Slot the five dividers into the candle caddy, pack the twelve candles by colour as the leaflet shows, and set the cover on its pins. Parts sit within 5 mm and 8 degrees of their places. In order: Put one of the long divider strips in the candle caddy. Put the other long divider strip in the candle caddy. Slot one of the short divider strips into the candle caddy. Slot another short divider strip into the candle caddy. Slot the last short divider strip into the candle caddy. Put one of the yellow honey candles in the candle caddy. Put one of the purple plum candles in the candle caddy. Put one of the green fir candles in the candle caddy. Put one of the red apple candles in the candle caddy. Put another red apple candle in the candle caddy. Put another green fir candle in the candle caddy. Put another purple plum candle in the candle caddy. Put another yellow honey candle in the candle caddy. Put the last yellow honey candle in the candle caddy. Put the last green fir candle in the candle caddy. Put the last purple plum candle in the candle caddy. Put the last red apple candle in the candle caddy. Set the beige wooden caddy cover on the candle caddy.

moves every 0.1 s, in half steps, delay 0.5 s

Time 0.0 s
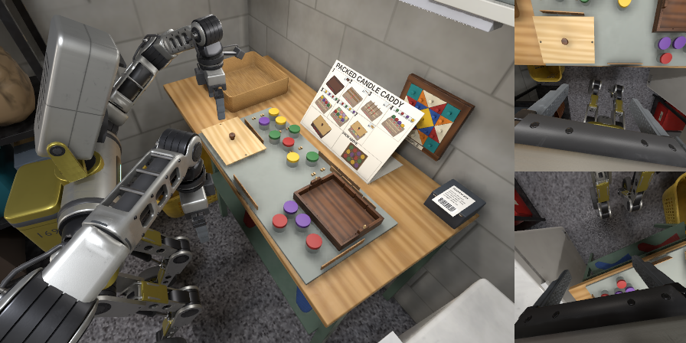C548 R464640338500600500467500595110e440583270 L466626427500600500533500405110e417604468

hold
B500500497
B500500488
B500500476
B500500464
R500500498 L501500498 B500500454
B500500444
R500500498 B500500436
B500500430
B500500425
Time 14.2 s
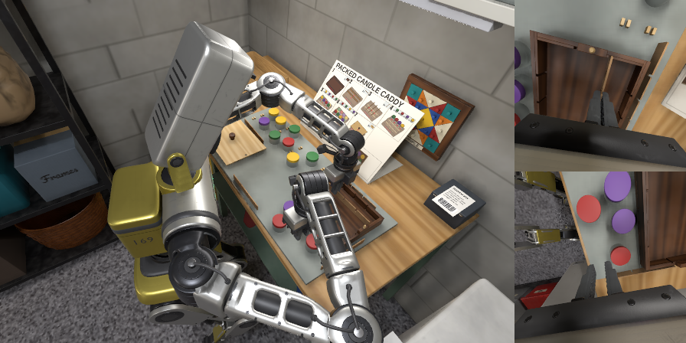C548 R527678349500600500585500553018e538638280 L562692399500600500584500554002e507621442

L500510500
L500518500
L500522500
L502516500
L500510500
L500504500500500500515
L500504500500500500512
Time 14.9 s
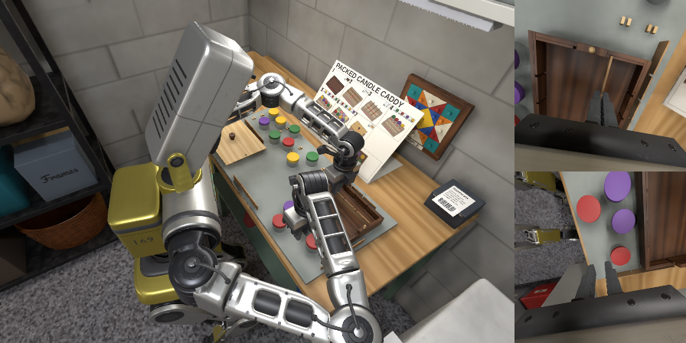C548 R527678349500600500585500553018e538638280 L562693398500600500585500553002e507622442

hold
hold
L500496500
L500486500
L500474500
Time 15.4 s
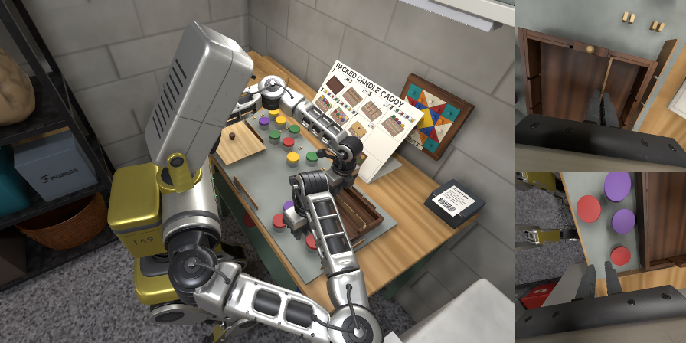C548 R527678349500600500585500553018e538638280 L562696398500600500585500553017e507624442

L502458501
L507448504
L530456519
L554476534500500500496
L570494542
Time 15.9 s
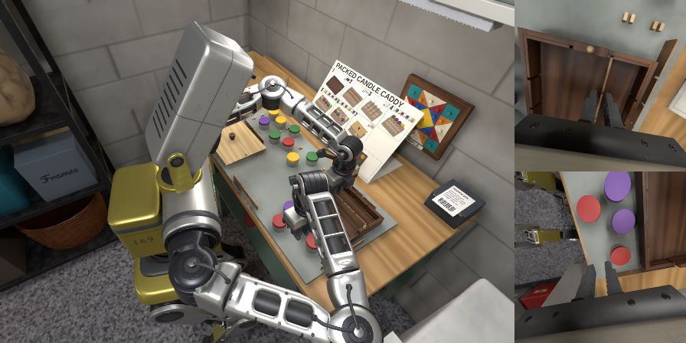C548 R527678349500600500585500553018e538638280 L562696398500600500585500553014e507623442

L570506542
L551512533
L530516519
L512510507
L504504501
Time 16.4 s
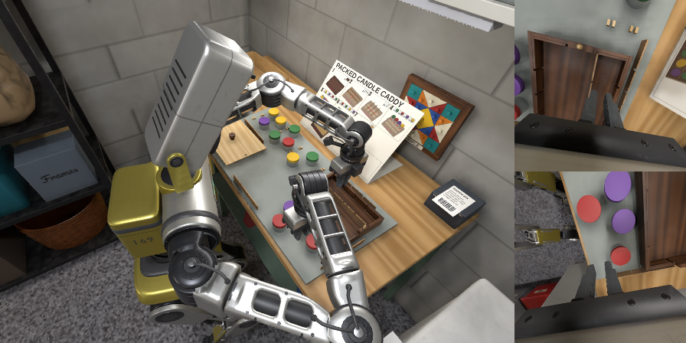C548 R527678349500600500585500553018e538638280 L568685402500600500585500553010e507621440

hold
hold
L500514500
L500526502
L500530502
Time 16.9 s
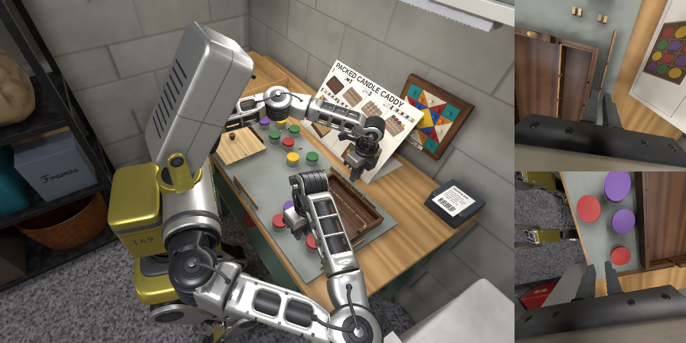C548 R527678349500600500585500553018e538638280 L580688409500600500585500553010e512627432

L500522500
L500516500
L500510500
hold
L500502500
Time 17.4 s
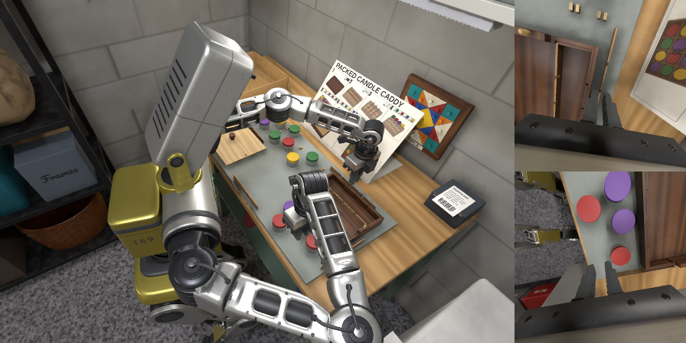C548 R527678349500600500585500553018e538638280 L580691409500600500585500553010e512628432

L500504500
L500508500
L500512500
L500516500
L500516500
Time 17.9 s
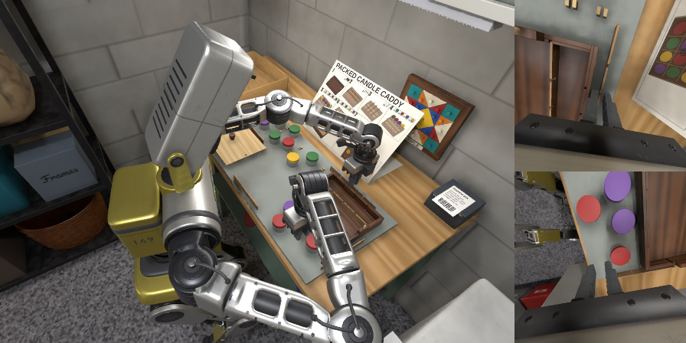C548 R527678349500600500585500553018e538638280 L580694409500600500585500553010e512630432

L500514500
hold
L500504500
L502500500500500500490
L500500500
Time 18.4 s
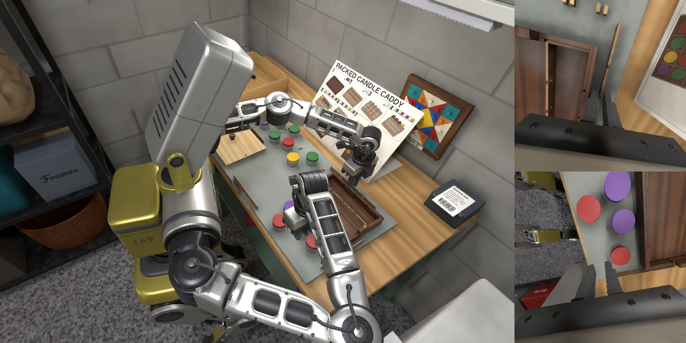C548 R527678349500600500585500553018e538638280 L580697409500600500585500553010e512631432

L500500498
hold
L500498500
L500488500
L500472500
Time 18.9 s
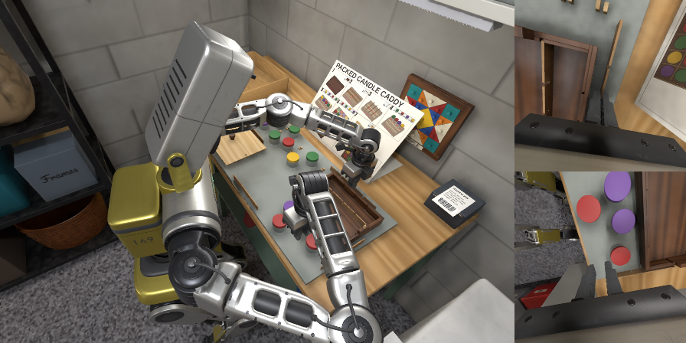C548 R527678349500600500585500553018e538638280 L580699410500600500585500553003e512633432

L497448497
L491432490
L477432475e488448509
L460444456
L446464441
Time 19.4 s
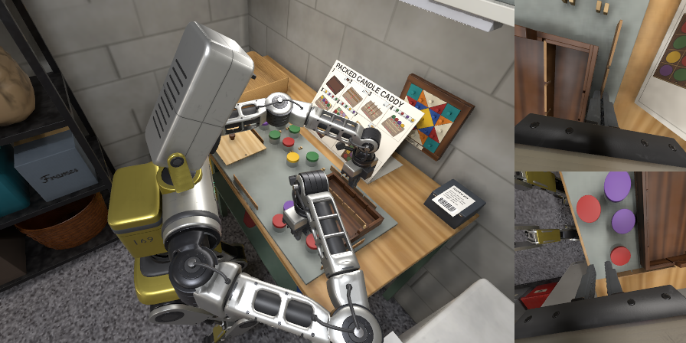C548 R527678349500600500585500553018e538638280 L580697409500600500585500553003e512632432

L439480429
L433492422
L431502420
L443514438
L463526458
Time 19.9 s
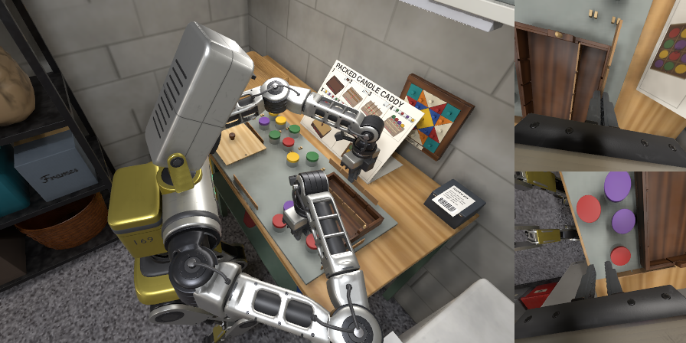C548 R527678349500600500585500553018e538638280 L574682402500600500585499553003e510621434

L482530478
L494530491
L500518500
hold
hold
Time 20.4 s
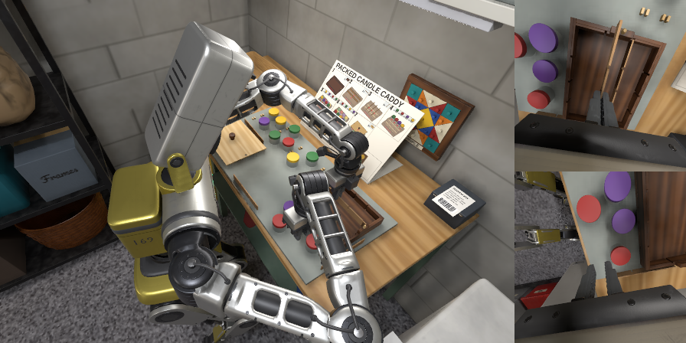C548 R527678349500600500585500553018e538638280 L558682384500600501585499553003e508615435

hold
L502508501
L504516501
L504518499
L502514500
L498506499
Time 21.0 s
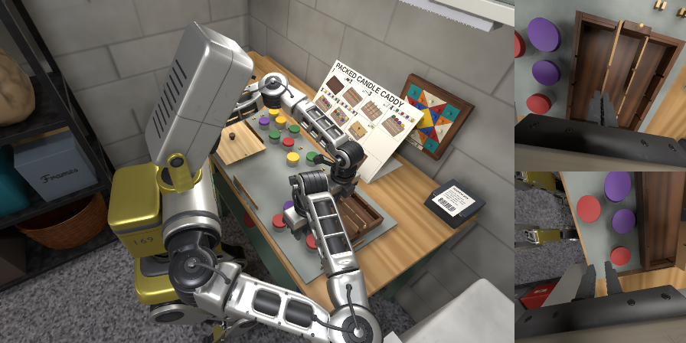C548 R527678349500600500585500553018e538638280 L556687382500600500585500553003e509617435

L495504497
L493504496
L491504496
L494504501
L495504505
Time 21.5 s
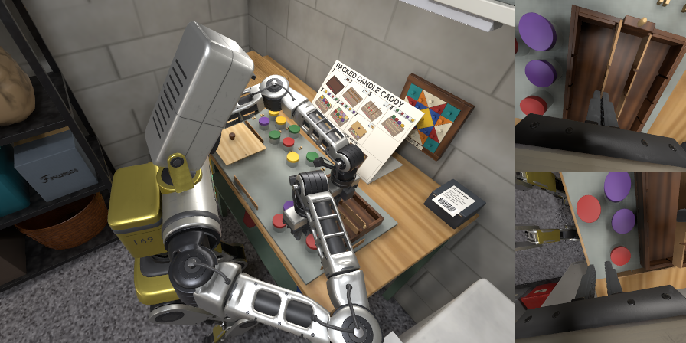C548 R527678349500600500585500553018e538638280 L557690382500600500585500553003e509619434

L500504508
L502504508502498501500
L506504507502494501500
L506506507
L502510501
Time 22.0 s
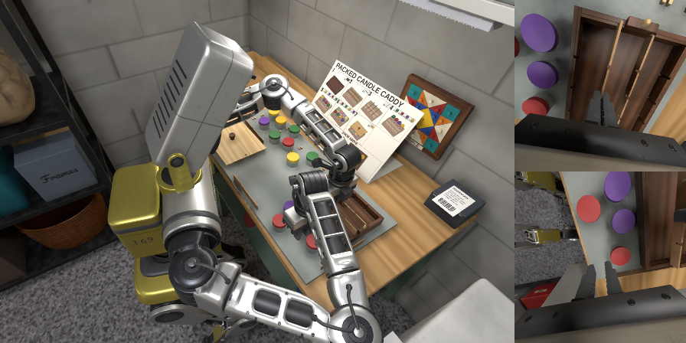C548 R527678349500600500585500553018e538638280 L556690382501600500585500553003e509619435

L500510500502502500500
L500508498
hold
L500500500
hold
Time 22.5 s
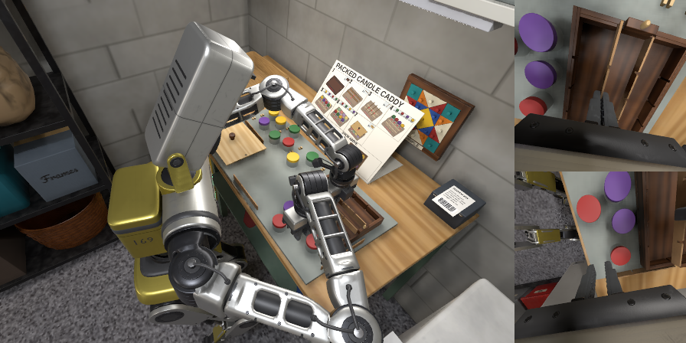C548 R527678349500600500585500553018e538638280 L556691383499600499584501554003e509619435

L500500500
L500508500
L500518500
L500522500
L502518500
L502510500
L500504500500500498514
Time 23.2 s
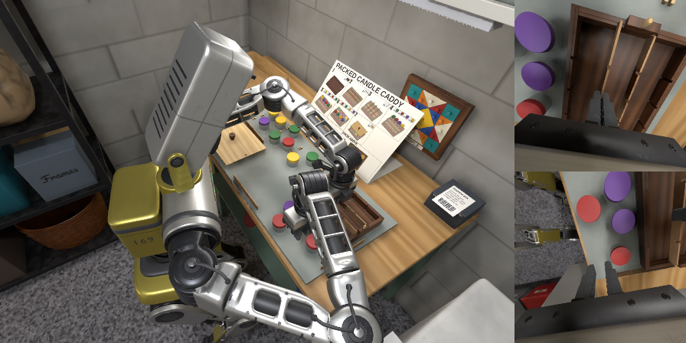C548 R527678349500600500585500553018e538638280 L556692383500600500584500554003e509620435

L500502500500500498512
hold
hold
R499498502 L500498500
R494492508e502486508 L499488502
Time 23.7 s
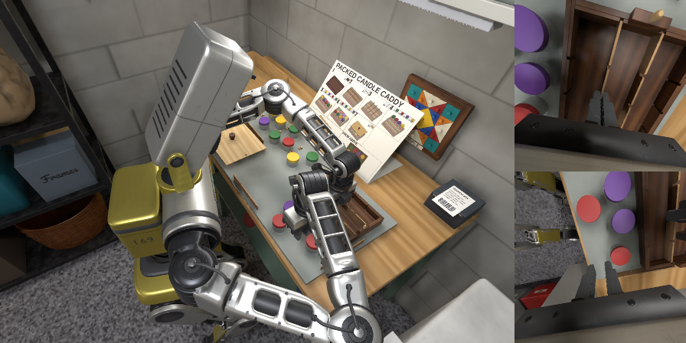C548 R527678349500600500585500553018e538638280 L556696382499600500584500554003e510622434

R488486517e505474513 L496472507
R470488538e511466543 L485454522
R453494561 L473446542
R440496581 L462452561e460462562
R431498589 L454468573500502500500e453470569
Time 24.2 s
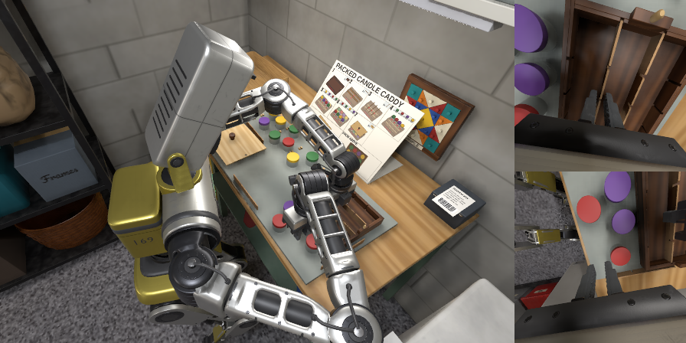C548 R527678350500600500585500553018e538638280 L556696383500600500584500554015e510622434

R428500592 L447484585e444482580
R428500592502500500500 L439494595500502502500e433492587
R428504592 L435500603e425500587
R428508592 L435500603e415506583
R430516592 L435502605500502502500e410512576
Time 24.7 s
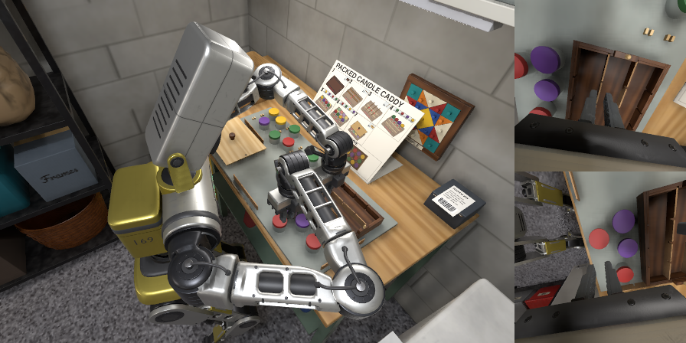C548 R516676364500600499585501553018e541631295 L550685393501600500585499553015e504615444

R431524589 L435500605e404518569
R441536577 L435500605e396524563
R453544561 L433500603e392528554
R472542538 L435500603500502500500
R488532517 L435500605
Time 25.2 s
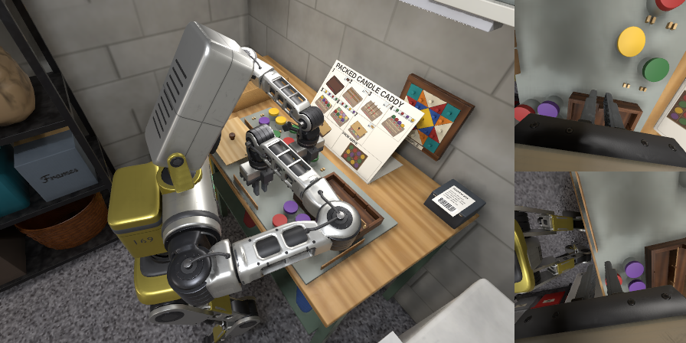C548 R497677389500600500585500553018e538628327 L533684419501600500585500552015e485613466

R497516505 L435500605502502501500
L435500605502502501500
L435500605
L435502605
L440502597
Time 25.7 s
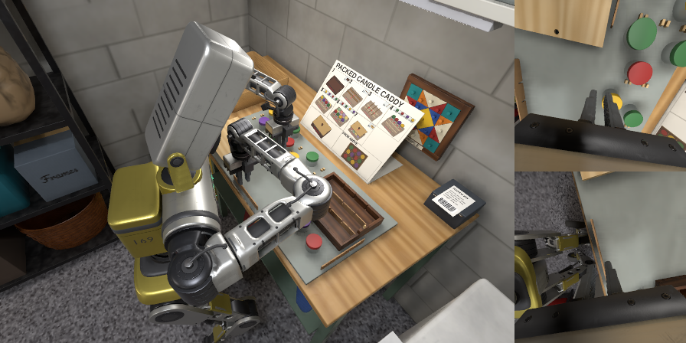C548 R484687405500600499585500553018e528631347 L516684446501600499586500551015e456620482

R500502500 L447504587502502501500
L464510563
L480514536
L493508514
L500502506
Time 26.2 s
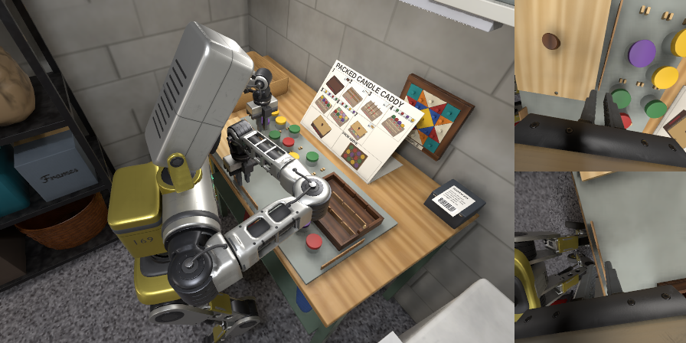C548 R484688405500600500585500553018e528632347 L498684474501600499587500550015e429636485

L500500502
hold
R500502500
R502514500
R502528501
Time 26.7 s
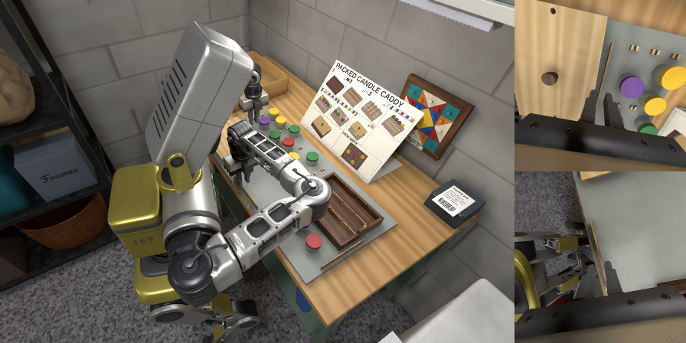C548 R484688405500600500585500553018e528633347 L491686485500600500587500549015e420642483

R502538501
R500542500
R500534500
R500524500
R500512500
R500504500500500500482
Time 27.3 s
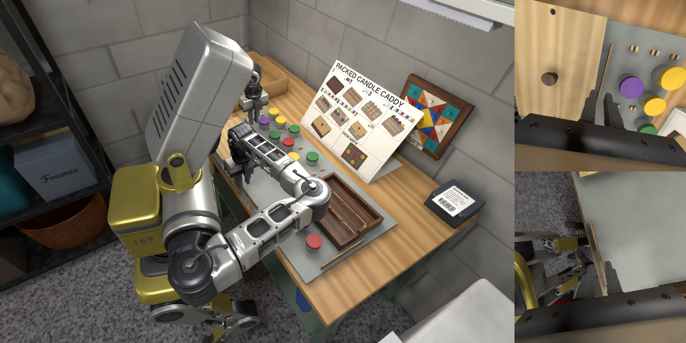C548 R484691405500600500585500553018e528634347 L491686485500600500587500549015e420642483

hold
R500500500
hold
R500498500
R500484500
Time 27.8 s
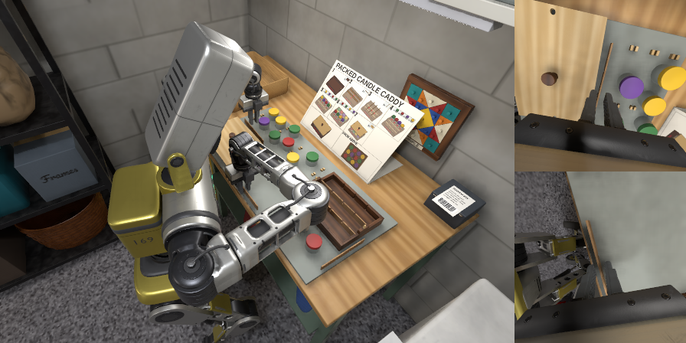C548 R484699405500600500585500553018e528637348 L491686485500600500587500549015e420642483

R500466500
R504442499500504500500
R514426497500510500500
R543434489500522500500
R574454484500536500500
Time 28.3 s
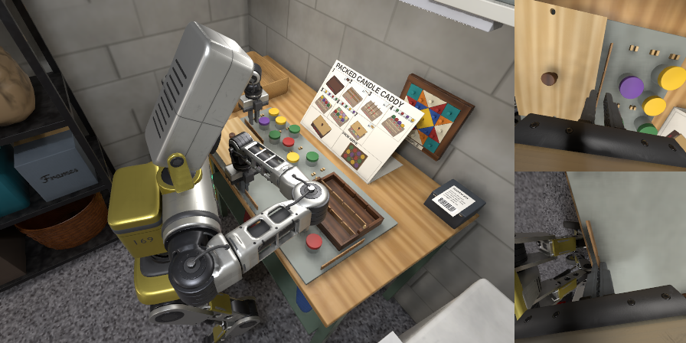C548 R484699405500600500585500553002e528637348 L491686485500600500587500549015e420642483

R603476476500552500500
R619492473498566500500
R629500470498576500500
R629502470500580500500
R629502470500582498500
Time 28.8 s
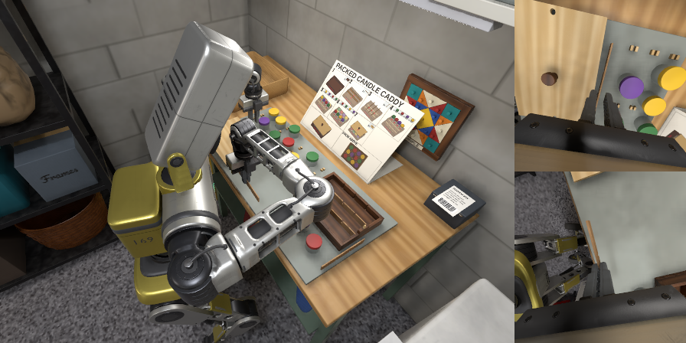C548 R488684404500600500589500546002e529630345 L491686485500600500587500549015e420642483

R629500470500584498500
R629500470500580498500
R627502471500574500500
R617510473500562500500
R603520476500550498500
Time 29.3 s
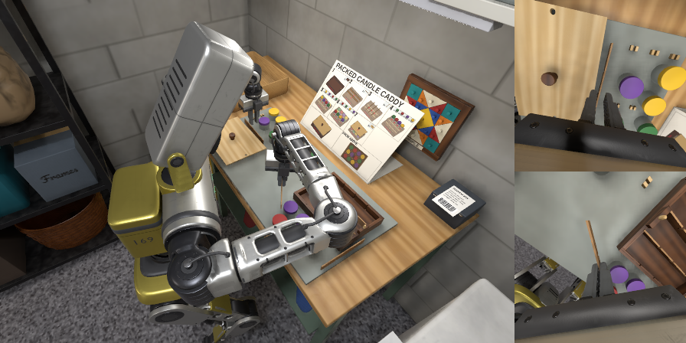C548 R519681397499600500599501486002e538629327 L491686485500600500587500549015e420642483

R570526483500532498500
R537526491500518498500
R514516499
hold
hold
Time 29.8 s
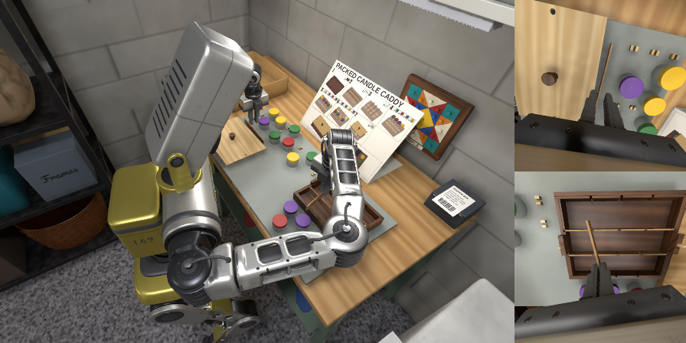C548 R553682389499600500567501425002e540630318 L491686485500600500587500549015e420642483

hold
hold
R498510500
R499518502
R499518502
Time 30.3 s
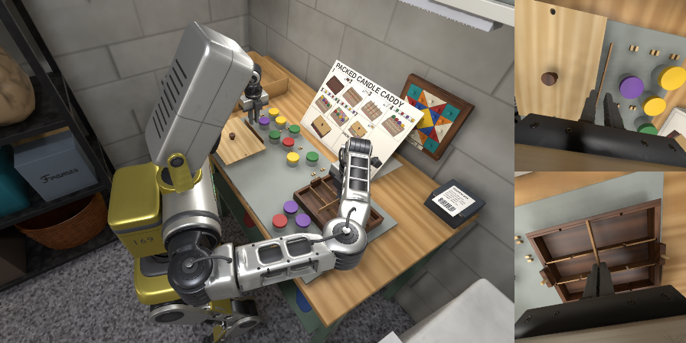C548 R563687387500600500553500415002e540632319 L491686485500600500587500549015e420642483

R500512500
R501508498
R503506495
R504506493
R506506490500500500500
R501508496
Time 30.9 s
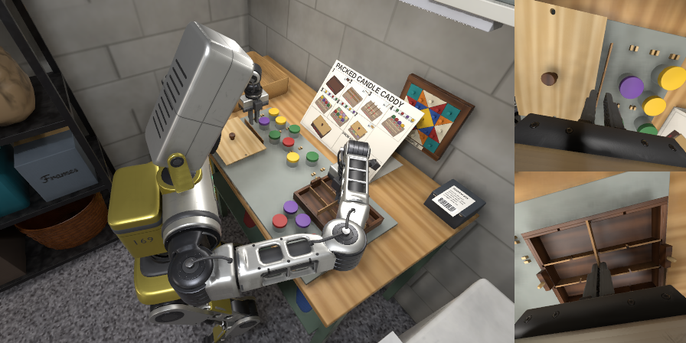C548 R563690387500600500553500415002e540634319 L491686485500600500587500549015e420642483

R499506502
R497508505
R499508504
R499506502
hold
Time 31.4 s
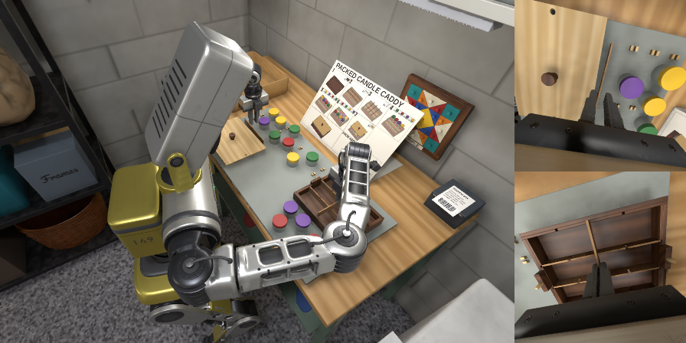C548 R563690387499600501554501416002e541634318 L491686485500600500587500549015e420642483

hold
R498508500 L502514501
R498514500 L502530501
R500518500 L502540501
R500514500 L500542500
